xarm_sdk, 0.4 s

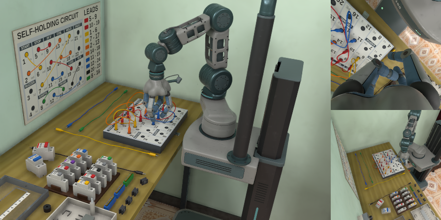R 310 54 135, -9 0 -100, 4 100 0, 0, tips 0 28 121, 20 0 157, 0 45 157, -20 0 158. Base. Camera -162 1314 870, 29 -83 -47, -93 -36 6
arm.set_servo_cartesian([310.3, 53.7, 134.7, -179.9, -4.9, 177.9])
arm.set_gripper_position(0)
arm.move_thumb(0.0, 28.2, 120.7)
arm.move_index(19.9, 0.0, 157.2)
arm.move_middle(0.0, 44.8, 157.3)
arm.move_ring(-20.1, 0.0, 157.7)
base.move(0.0, 0.0, 0.0)

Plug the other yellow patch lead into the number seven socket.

arm.set_servo_cartesian([296.2, 81.5, 119.2, -180.2, -6.6, 212.7])
arm.move_thumb(0.0, 28.4, 120.5)
arm.move_index(20.5, 0.0, 157.3)
arm.move_middle(0.0, 45.2, 157.0)
arm.move_ring(-19.9, 0.0, 157.7)
